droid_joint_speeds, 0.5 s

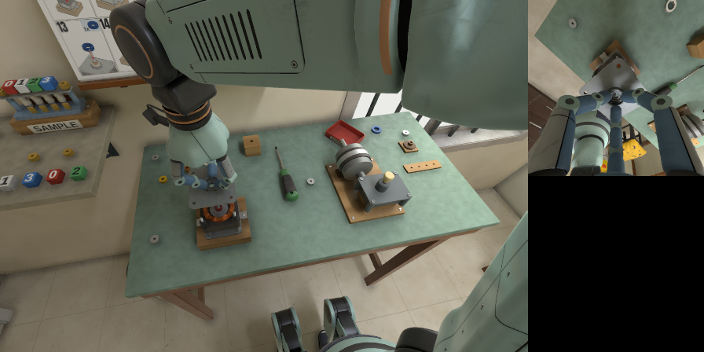R joints -39 1 100 -8 70 111, 329 241 200, 0 -1 -100, 34 -94 1, 18, tips 0 -17 145, 16 8 144, -14 8 145. Torso joints 150. Base. Camera 55 196 571, 57 -12 -81, -20 -98 0

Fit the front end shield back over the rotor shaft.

[0.05, 0.00, 0.04, 0.07, -0.06, -0.10, 0.98, 0.000, 0.000, 0.000, 0.000, 0.000, 0.000, 0.000, 0.000, 0.000, 0.000, 0.000, 0.000, 0.000]
